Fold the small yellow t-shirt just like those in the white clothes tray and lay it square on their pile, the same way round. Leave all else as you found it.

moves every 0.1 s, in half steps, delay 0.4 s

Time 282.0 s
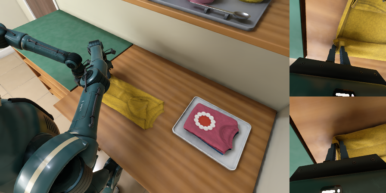C553 R440670408507600497581492442015e454603338 L420671381507600497581493442015e349583386

R499508502
L496508502
hold
hold
L497506501
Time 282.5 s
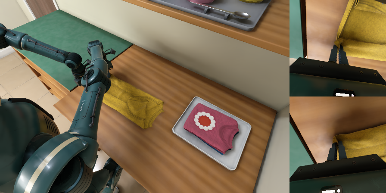C553 R440670409507600498582493443007e455603338 L420671381507600497581493443007e349583386

L497508501
hold
hold
hold
L497506501
hold
L497508501
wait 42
R503498499 L500500500501500503500
R504490498 L501492498
R506480497501502503500 L505480496502500501500
R507470495 L508470493504500500495
R509464492502500501500 L509466492
R511464493503500502500 L511466493503500502500
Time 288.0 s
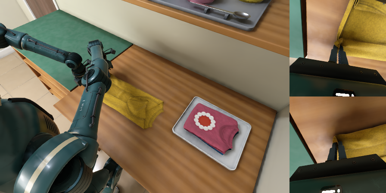C553 R440669408507600498582493443006e457601338 L421670381506600498582494442006e349583386

R510464494 L510466494503500502500
R508468493 L509468492
R507474495501500503500 L506472494502500501500
R506480497 L506480497503500499500
R504488498 L504490498
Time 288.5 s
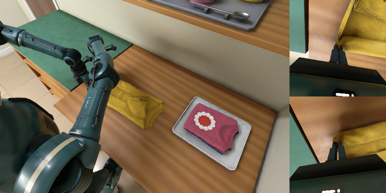C553 R443660407505600500581495442006e466593337 L423662380505600501582496442004e350578385

hold
hold
hold
R504490498 L505490496
R508480493502498501500 L509478492502500501500e511480493
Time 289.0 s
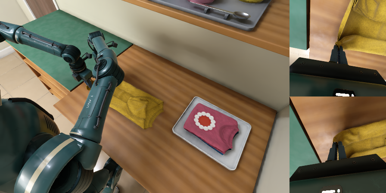C553 R444656406504600500582497442006e470590336 L424657379505600502582497442004e351576384

R514468487 L515466486503498502500
R519464483501498503500 L520462481
R522460482501498505500 L525458480502498501500
R525460480501498505500 L529458477503498502500
R528462475501498505500 L534462473505498503500
R531468474500498507500 L535468472506498506500
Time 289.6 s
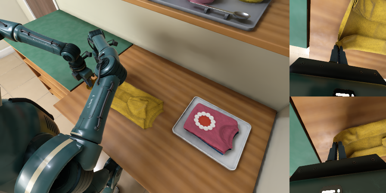C553 R446651404504600501582498443006e475585334 L427652376504600504582499443004e354571382

R533474475502498508500 L535474472506498506500
R530480476502498508500 L534480473504498505500
R524484479 L529484477502498504500e539482483
R519488483501500503500 L522488482503500502500
R510494490501500503500 L512494491
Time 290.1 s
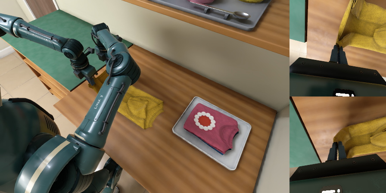C553 R454641398498600503583503445006e488578328 L435642370501600508583504444004e364565379

R504498498
hold
hold
hold
hold
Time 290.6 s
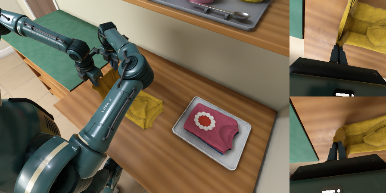C553 R459638393494600505583507445006e495576323 L440639365499599511583507445004e370562376

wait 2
B500497499
B499491498
B498485497
B498480496
B498475495
B497470495
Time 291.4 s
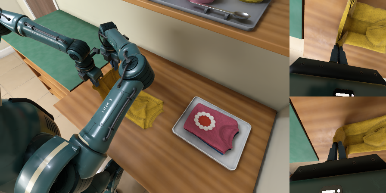C553 R460638393494600504583507445006e496576322 L442639364499599511583507445004e372563375

B496467494
B496465493
B496464493
B497464493
B497465493
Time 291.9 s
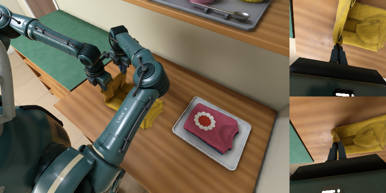C553 R474638384494600504582507444006e509576313 L455639356499599511582507443004e386563368

B497467493
B497470494
B497475495
B497479496
B498484497
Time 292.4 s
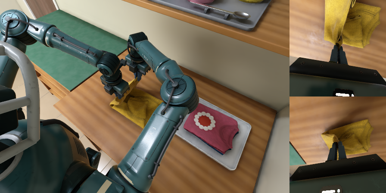C553 R493638372494600505581507441006e526576300 L474639345500599511581507441004e404563359

B499490498
hold
hold
hold
hold
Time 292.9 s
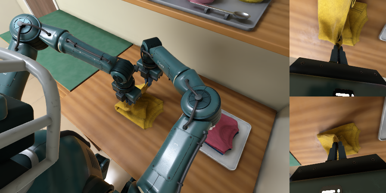C553 R504638365494600505580507440006e535576293 L484639338500599511580507440004e414563353

hold
hold
R504504498501500503500 L504504498502500501500
R508510493502500504500 L510510494502500504500
R516516488505500507500 L516516488505500507500
R519520488507500508500 L519520488507500508500
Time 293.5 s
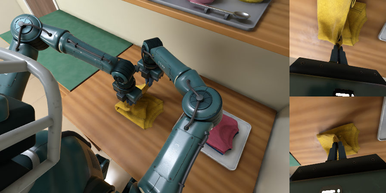C553 R503638365495600505580507440006e535576293 L483639338500599511580507440004e414563353

R522524485507498508500 L522522485507500508500
R523526483507498511500 L523526483507498511500
R524530482509500512500 L526530483509498512500
R527532481508500514500 L527534481509500512500
R527536481508500514500 L526536483509500512500
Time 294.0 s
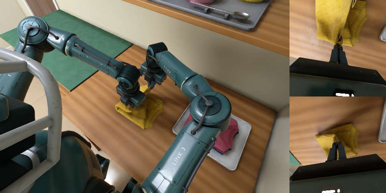C553 R507641363489599509579514441006e542579288 L487642336495599515579513441004e423564350

R524538482508500514500 L523538483511500513500
R521540484509500512500 L522540482511500513500
R520540486509498512500 L521540484509500512500
R519540488509500512500 L517538487509500512500
R516536488509500512500 L513536489509500512500e537546480
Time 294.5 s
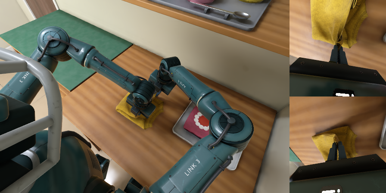C553 R513650358478596516577527443006e553586279 L494651331484596523578527443004e439570342

R512532491508500509500 L512534491507500511500e529556489
R511528493505500507500 L510530494505500507500e526552492
R509524496503500506500 L507524495504500505500e518538492
R507518495504500505500 L505518496504500505500e513532494
hold
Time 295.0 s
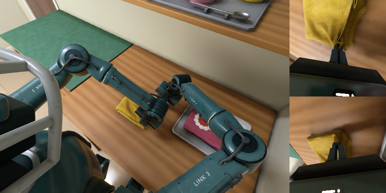C553 R518660354467591524574541446006e559594271 L498661327473591531574540446004e450581336

R501502498 L501502498
hold
hold
hold
R503500499498500499508 L503500499498500499511
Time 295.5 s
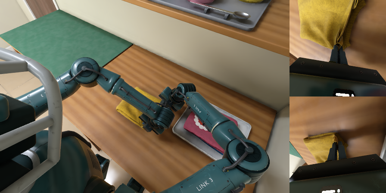C553 R520665353464589527572545447006e561597268 L500666326469589534572545447004e453587335

R506500497498500496511 L505502496498500496514e495512509
R507500495496500495500 L505502496496500495500e494510510
R505500496494500494503 L505500496496500495507
R505502496494500494500 L507500495497500494500
R506502494496500495503 L507502495497500494500
R507500495496500495500 L507500495496500495500
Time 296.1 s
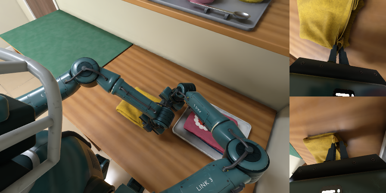C553 R521665353465590526573543447017e561596268 L500666325470590532573543447017e452589336

R507500495497498494500 L507500495494500494500
R508500493495498493500 L508500493495500493500
R512502491493500492500 L511502493495500493503
R514502492493500492500 L513502489493500492500
R513502489493500492500 L515502490493500492500
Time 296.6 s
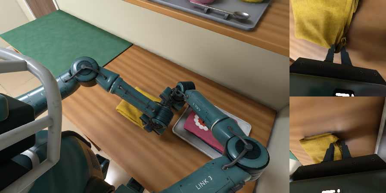C553 R522665352470593522575537445023e560595270 L502666324475592529575538445020e451589337

R513500489493500492500 L513500489493500492500
R515500490496500491500 L515500490493500492500
R515500490494500490500 L515502490494500490500
R513500489493500492503 L513500489494500490500
R508492493492496493503 L508492491495500493503
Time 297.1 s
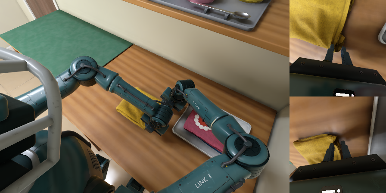C553 R525665349477596516577528444023e559592270 L505667322482595524577529443023e450589338

R507484495492494493500 L504482493495500493504
R504478498494492494500 L504478493496500491500
R504478498494492494504 L503478495496500491500
R504478498492492493500 L501478494496500491500
R504478498492490493500 L501480494495502493503
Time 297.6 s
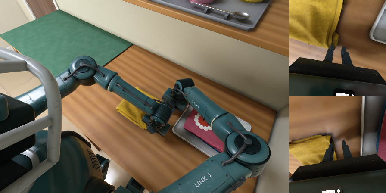C553 R529664347484598510580519444026e558590272 L508666319489598518579520442027e449589340

R500480500494482494500 L499482495497502494500
R497480505496476495503 L497486498499502495500
R495480509498472496500 L493488500499502495500
R495480509498470496500 L493486500497502494503e482482511
R495482509496468495500 L491484499497502494500e481486512
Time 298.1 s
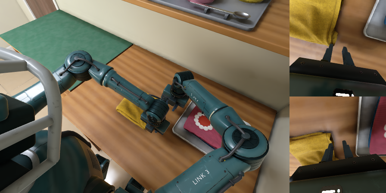C553 R530659346489599503586511450030e556587274 L509660317497599515580511441030e445586343

R493482508496468495503 L489482499497502494500e478488515
R492482509497468498500 L489482499495504493500
R493482508497468498500 L488482500496504491504
R492484509496468495500e480484519 L486482501496504491500
R492484509496468495504e480486519 L483482502496502491500
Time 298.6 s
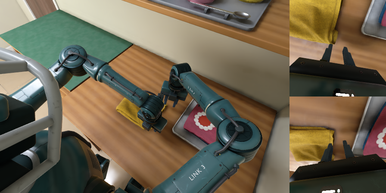C553 R528653348493600497597506475036e553585279 L507656317503599513579505440033e440583346

R492484509496468495500 L485482503496502491500
R491488508497466498500 L484484504496504491504
R491488508497464498500 L481486505496504491500
R490490510496464500503 L478488506496504491500
R490492510495464501500 L477490508495502493500
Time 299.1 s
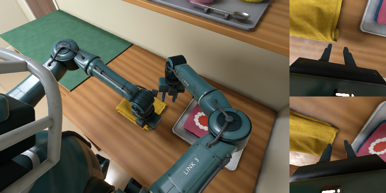C553 R526649350497600492600503505040e548583283 L503651317512599508578496437037e433580351

R488494509495464501500 L476492509497502494504
R489496507496464502500 L474494508497502494500
R488496509496464502503 L474496508496502491500
R488496509495464501500 L475498511496502491500
R488498509495464501500 L475498511497502494500
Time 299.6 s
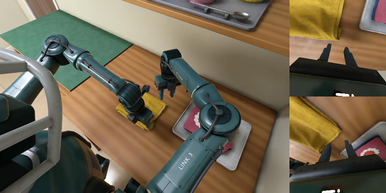C553 R524646353501599488593504537043e544583288 L498647319520598504575487435045e423580357

R489500507496464502500 L478498510497502494500
R489500507496464502500 L479498509497502494504
R488500509496466500500 L479500509e468496507
R488500509496468500504 L481500510498502496500
R488500509496468502500 L485500510498502496500
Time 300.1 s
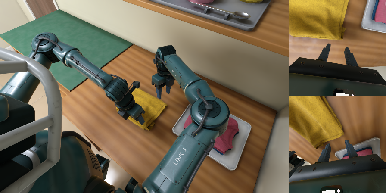C553 R521645355504599485575507565046e540584292 L491646322527596501573480434045e412582361

R489500507496470502500 L487500506498500496500
R493500505497480501500 L492500502499500497500
L497500501
hold
hold
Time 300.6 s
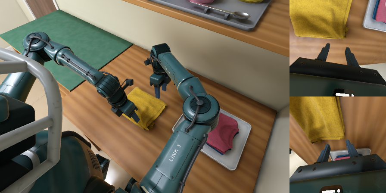C553 R517645357507598483551511585050e536585295 L486646325531595498571475434049e404582363

hold
hold
B501502501
B502508505
B505516510
B507523515
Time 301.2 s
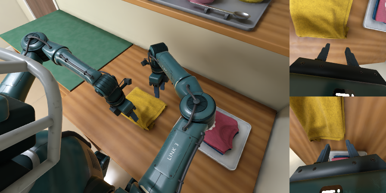C553 R517645358508598482546512588050e535585296 L486646325532595498571474434049e403582363

B508528518
B509531520
B509532520
B509530519
B508525516
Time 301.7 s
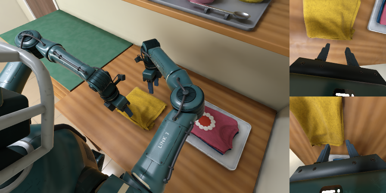C553 R506645368509598483543512590050e527585306 L476646333532595499573475437049e392582368

B506518512
B503510507
R501500498
hold
L500500500
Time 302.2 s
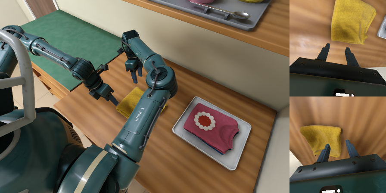C553 R487645383510598483537512592050e512585323 L460646347532595501577474442049e374582376

hold
hold
hold
R498504499497492501500 L502502501
R497506498495482501500 L501504503498500499500
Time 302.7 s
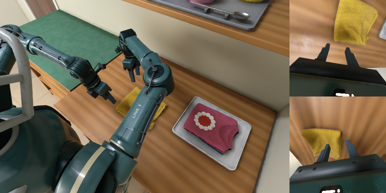C553 R486645383510598483537512592050e511585324 L459646347532595501577474442049e373582376

R497508498494476503500 L501506503
R497508498492476502500 L501508503498500499500
R497510498491474504500 L502510504497500498500
R496510500491472504500 L501510505
R496510500492472502500 L501510505498500496500
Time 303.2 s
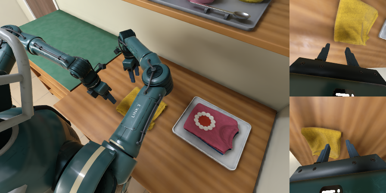C553 R486646383511598482526515595050e510586324 L459647348533595501577474442049e372583377

R495510497492472502500 L502510504498502496500
R497510498491472504500 L501510505497502498500
R497510498491470504500 L503512506497500498500
R495512497491470504500 L503512506496500495500
R495512497491470504500 L501512505496500495500
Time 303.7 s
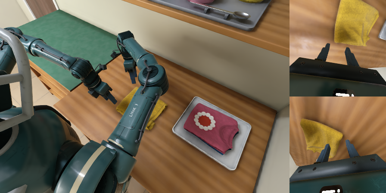C553 R485649383513596477501523597050e507588326 L459650349535594498576471442049e371586377

R497512498491468504500 L500514507495500497500
R497510498489468503500 L503514506497500498500
R495510497489470503500 L503512506497502498500
R495510497491470504500 L501512505498502496500
R495510497491470504500 L501512505498500496500
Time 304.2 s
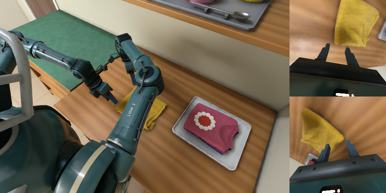C553 R483652382516595473473531591050e504591328 L460653350537593494575466444049e369590378

R497510498491472504500 L501510505497500498500
R497510498492472502500 L501510505497500498500
R497510498492474502500 L502510504497500498500
R494510499492474502500 L502508504497500498500
R496510500494476503500 L502508504
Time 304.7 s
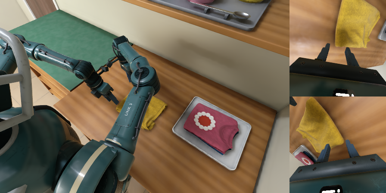C553 R482655381521593470448537577050e500593330 L461656352539591491574463444049e368593378

R497508498494476503500 L501506503499500497500
R497506498494478503500 L501506503
R498504499 L499504502498500499500
R500502500497496501500
hold
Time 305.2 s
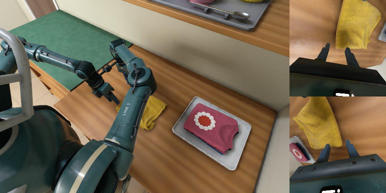C553 R481657381526591469431540560050e498595330 L461658353541590489573460445049e367595378

R498500499500500500500
hold
hold
R503504499 L503504499
R504510498 L504508498
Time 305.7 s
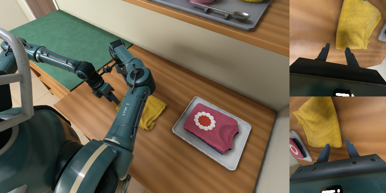C553 R481658381527591468427541555050e497595331 L461659353542590488573459445049e366596378

R505516496 L506514497
R507518495 L507518495500502500500
R508522493 L510522494
R511522493 L511522493
R508522493 L510520494e516506500
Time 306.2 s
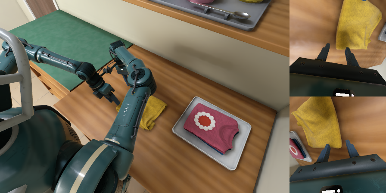C553 R481660380527591469427541555050e498596330 L462661353541590488573459445049e367597378

R508520493 L507518495e511500501
R506516494 L506516497e510502499
R506512497500500500495 L506512497500500500496e507508500
R506508497 L506508494
R507504495500500500490 L507504495500500500495
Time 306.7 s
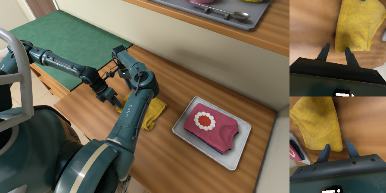C553 R484665378527591469427541555050e501598330 L464666351541590488573459445049e371599378

R508502493 L508502493
R508502493500500500484 L508502493500500500494
R507502495 L507502495
R506502497500502500490 L506502497500500500490
R505502496 L505502496500500500490
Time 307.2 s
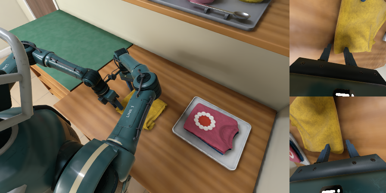C553 R486667377527591468427541555047e503599329 L466668350541590488573459445040e373600378

R505502496500500500490 L505502496500500500495
R504502498500498500490 L504502498
R504500498500500500495 L504502498500500500492
hold
R504500498 L502500497
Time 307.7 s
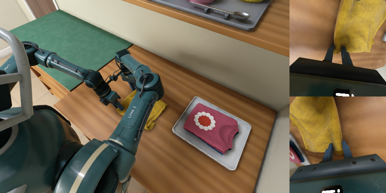C553 R487668376527591468427541556019e505599328 L468669348541590488573459445021e375601378

R503500499500500500494 L501500498500500500496
hold
R500500500500500500495 L502500501500500500495
R500500500500500500495
hold
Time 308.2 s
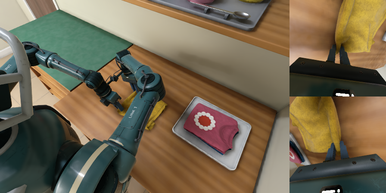C553 R488668375527591468427541556010e506599328 L468669348541590488573459445011e376601378

L500500500
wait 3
R504494498502500501500 L503494499502500501500
R505486496504500505500 L505486496504500505500
R507476495505500507500 L508476493505500507500
R507470495505500507500 L508470493505500507500
